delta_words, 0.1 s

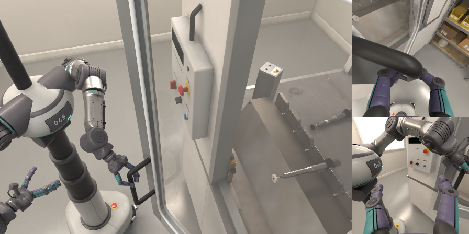R -387 756 435, 52 10 85, 85 -6 -52, 83, tips 0 -50 96, 8 49 97, -8 49 97. L -139 800 441, 62 68 -41, -56 1 -83, 7, tips 0 10 96, 8 -8 96, -8 -10 97. Camera 2036, -1 75 66, 100 2 0

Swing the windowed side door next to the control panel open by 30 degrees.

R away 1 L left 23 near 23 tipnear 1 cw 2 tipright 1 close 1t500499499m500501500
